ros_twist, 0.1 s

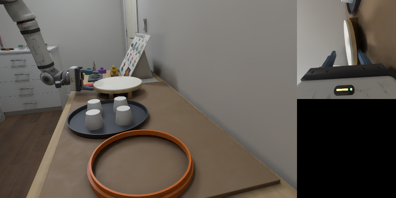R 495 382 76, 99 -2 -11, -11 0 -99, 69. Camera 787 -482 316, -5 93 -36, 100 4 -3

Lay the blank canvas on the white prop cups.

twist: {linear: {x: 0.000, y: 0.000, z: 0.000}, angular: {x: 0.00, y: 0.00, z: 0.00}}
gripper: {position: 0.029}
